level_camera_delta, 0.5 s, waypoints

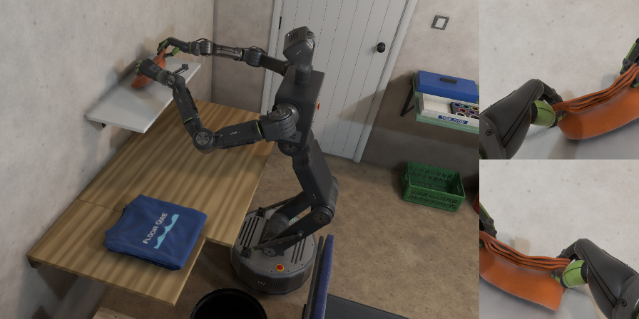R -322 891 1800, -78 61 -13, -63 -75 20, 5, tips 16 35 125, 22 56 126, 3 55 126, -12 50 122, -28 49 109. L -374 892 1626, -56 61 56, 62 76 -20, 5, tips 15 -39 124, 21 -59 126, 2 -58 126, -12 -53 122, -27 -53 109. Base. Camera 1327, 5 65 76, 100 -7 0

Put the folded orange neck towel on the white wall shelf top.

R537531488500500503495t505547473i496473486m501486492r501494497l500501500 L537530489501500503495t506457474i499526488m502515493r500502499l500500500 B500500500
